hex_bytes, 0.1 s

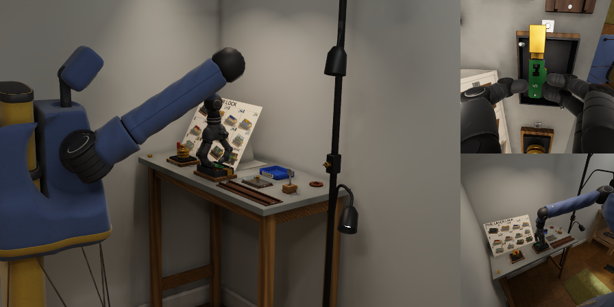R -50 752 2729, 5 100 2, -80 5 -60, 29, tips 0 -27 159, 15 25 160, -15 23 160. Base. Camera 1658, 0 25 97, 100 -1 0

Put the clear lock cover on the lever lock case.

8027FA7A8800800800CFC80080D7FF800800800800800800800800800
